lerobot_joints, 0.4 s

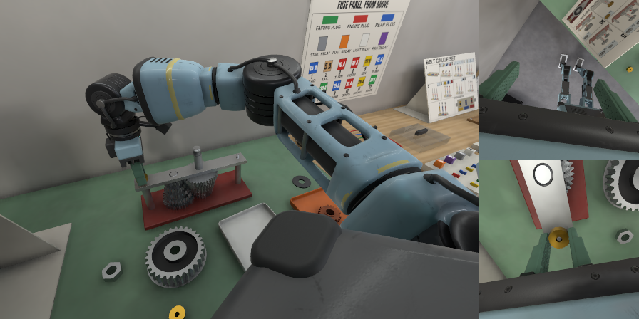R joints 128 35 -108 72 -77 85 -25, 609 -272 133, 0 -1 -100, -86 51 -1, 27. L joints 5 144 43 95 141 -94 37, 425 260 399, 0 0 -100, 0 -100 0, 110. Torso joints 429. Base. Head -54 36. Camera 154 -71 494, 48 -65 -58, -81 -59 0
{"right_j1.pos": 127.9, "right_j2.pos": 34.9, "right_j3.pos": -107.5, "right_j4.pos": 71.9, "right_j5.pos": -76.8, "right_j6.pos": 84.9, "right_j7.pos": -24.8, "right_grip.pos": 24, "left_j1.pos": 4.7, "left_j2.pos": 144.1, "left_j3.pos": 43.5, "left_j4.pos": 94.9, "left_j5.pos": 140.8, "left_j6.pos": -94.2, "left_j7.pos": 37.3, "left_grip.pos": 100, "t1.pos": 428.9, "forward.pos": 0.0, "left.pos": 0.0, "turn_left.pos": 0.0, "pan.pos": -53.7, "tilt.pos": 35.7}

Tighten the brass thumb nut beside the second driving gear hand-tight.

{"right_j1.pos": 128.8, "right_j2.pos": 34.5, "right_j3.pos": -109.7, "right_j4.pos": 71.8, "right_j5.pos": -75.6, "right_j6.pos": 83.5, "right_j7.pos": 26.3, "right_grip.pos": 0, "left_j1.pos": 4.5, "left_j2.pos": 144.1, "left_j3.pos": 43.4, "left_j4.pos": 95.0, "left_j5.pos": 140.7, "left_j6.pos": -94.0, "left_j7.pos": 37.3, "left_grip.pos": 100, "t1.pos": 430.1, "forward.pos": -0.1, "left.pos": -0.1, "turn_left.pos": 0.0, "pan.pos": -53.6, "tilt.pos": 35.7}
